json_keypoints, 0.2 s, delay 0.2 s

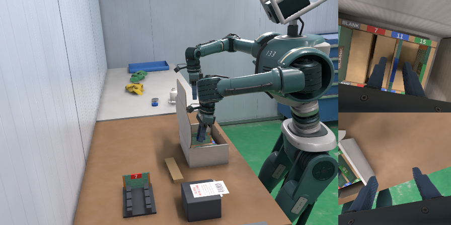R 401 -296 198, 0 1 -100, 0 -100 -1, 64. L 388 -73 64, 25 5 -97, 18 -98 0, 30. Base. Camera 431 1281 687, 6 -94 -34, -100 -4 -6
{"right": {"points": [400.7, -297.7, 317.7, 401.2, -254.3, 198.3, 401.1, -338.0, 197.2]}, "left": {"points": [358.0, -79.1, 180.3, 392.7, -97.8, 64.2, 383.8, -48.4, 64.5]}, "base": [0.0, 0.0, 0.000]}

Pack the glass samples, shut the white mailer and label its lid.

{"right": {"points": [400.6, -297.7, 317.7, 401.0, -254.3, 198.3, 401.0, -337.9, 197.2]}, "left": {"points": [337.6, -31.1, 232.7, 372.3, -49.7, 116.6, 363.4, -0.3, 116.9]}, "base": [-0.1, -0.1, 0.000]}
